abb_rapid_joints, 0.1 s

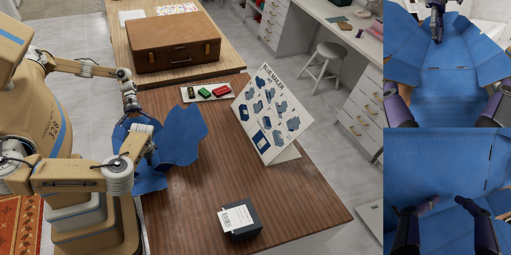R joints 83 19 -97 88 -58 -2 77, 416 -59 886, 7 37 -93, 15 92 37, 28, tips 0 -22 145, 0 23 146. L joints 37 37 -44 78 -63 23 109, 384 111 895, 0 -92 -39, -100 0 0, 126, tips 0 101 127, 0 -101 129. Torso joints 536. Base. Camera 395 -788 1865, 19 64 -75, 96 -28 1
T_ROB_R: MoveAbsJ [83.2,18.7,-97.5,87.8,-58.3,-2.3,76.6], vmax, fine, tool0;
T_ROB_R: g_MoveTo 28.5;
T_ROB_R: Set_thumb [0.0,-22.1,145.3];
T_ROB_R: Set_index [0.0,22.9,146.4];
T_ROB_L: MoveAbsJ [37.2,37.1,-44.3,78.5,-63.4,23.1,109.1], vmax, fine, tool0;
T_ROB_L: g_MoveTo 126.1;
T_ROB_L: Set_thumb [0.0,101.1,126.5];
T_ROB_L: Set_index [0.0,-101.5,129.1];
Set_torso [535.9];
Set_base [0.0,0.0,0.0];

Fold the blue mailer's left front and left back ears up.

T_ROB_R: MoveAbsJ [81.9,19.0,-98.0,87.2,-56.9,-2.6,75.4], vmax, fine, tool0;
T_ROB_R: g_MoveTo 45.2;
T_ROB_R: Set_thumb [0.0,-39.3,149.3];
T_ROB_R: Set_index [0.0,23.0,146.5];
T_ROB_L: MoveAbsJ [37.5,36.0,-43.1,81.6,-63.6,20.5,113.0], vmax, fine, tool0;
T_ROB_L: Set_thumb [0.0,83.1,138.5];
T_ROB_L: Set_index [0.0,-72.5,146.1];
Set_base [0.0,-0.1,0.0];
